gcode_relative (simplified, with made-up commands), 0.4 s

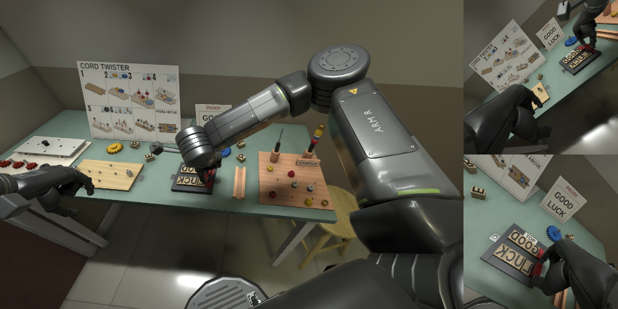R 430 -65 62, -13 7 -99, 89 -43 -15, 14, tips 15 27 124, 15 67 125, 6 45 63, -10 43 56, -22 42 51. L 397 242 145, 0 0 -100, -88 48 0, 24, tips 16 -20 124, 16 -73 125, 6 -43 74, -10 -40 66, -21 -39 59. Base. Head -20 45. Camera 83 -26 526, 64 -25 -73, -35 -94 1

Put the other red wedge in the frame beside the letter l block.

T1 G91 G1 X-1.5 Y-2.5 Z-13.3 A0.8 B0.2 C0.3 S0.5
T2 G91 G1 X0.0 Y-0.3 Z0.1 A0.0 B0.0 C0.0 S23.8
